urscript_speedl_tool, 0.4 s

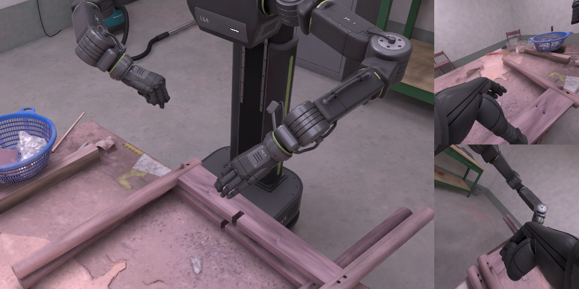R -134 621 930, 25 97 -1, 93 -25 -28, 0, tips 18 37 68, 15 40 104, 5 37 63, -8 34 56, -19 33 50. L 45 677 738, -23 91 35, 83 0 55, 81, tips 13 10 103, 17 -87 105, 4 -89 105, -10 -89 102, -24 -87 86. Camera 836, 0 62 78, 100 0 0

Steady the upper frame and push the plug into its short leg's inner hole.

halt
